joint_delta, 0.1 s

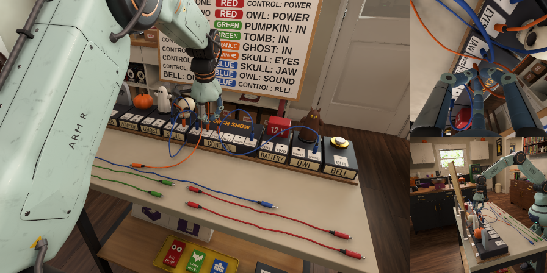R joints -1 30 79 0 51 1, 598 13 100, 17 1 -98, 98 0 17, 10, tips 0 -12 147, 11 6 147, -12 7 147. Torso joints 200. Base. Camera -41 -224 491, 77 30 -56, 36 -93 0

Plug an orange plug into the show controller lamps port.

R499500503500498500490t500505500i495497500m505498500 B500500500
